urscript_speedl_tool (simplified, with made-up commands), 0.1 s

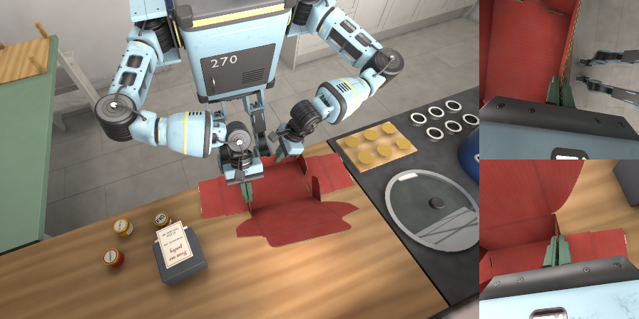R -19 712 336, 10 88 -47, -98 -1 -22, 3. L 89 740 501, -34 94 -6, -22 -2 98, 3. Base. Camera 1629, -5 83 56, 100 6 0

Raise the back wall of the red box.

right: speedl(in_tool([-0.093, 0.001, 0.031, 0.03, 0.23, -0.05]), a=5)
right: rq_move(255)
left: speedl(in_tool([0.000, 0.000, 0.000, 0.00, 0.00, 0.00]), a=5)
left: rq_move(254)
set_base([0.000, 0.000, 0.00])
